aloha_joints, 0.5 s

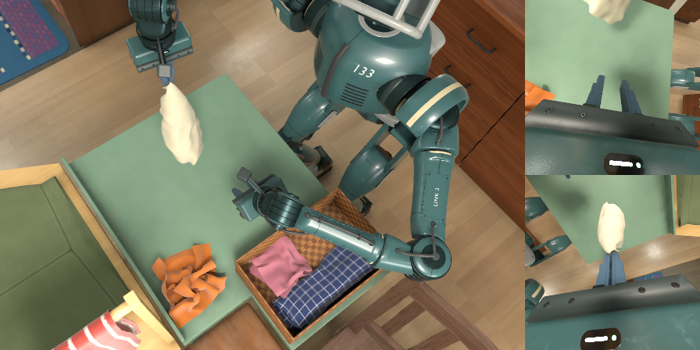R joints 131 22 -104 65 -56 108 -36, 489 -146 351, 0 0 -100, 98 -18 0, 2. L joints 78 47 -75 106 108 -63 -36, 446 60 108, 0 -67 -74, -100 0 1, 29. Torso joints 248. Base. Camera 734 437 1212, -28 -31 -91, -79 61 4
[1.356, 0.815, -1.302, 1.854, 1.877, -1.101, -0.622, 0.26, 2.290, 0.389, -1.810, 1.133, -0.980, 1.891, -0.626, 0.02, 0.248, 0.000, 0.000, 0.000]

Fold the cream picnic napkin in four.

[1.359, 0.813, -1.304, 1.854, 1.874, -1.104, -0.618, 0.26, 2.276, 0.369, -1.802, 1.092, -0.994, 1.900, -0.697, 0.00, 0.248, 0.000, 0.000, 0.000]
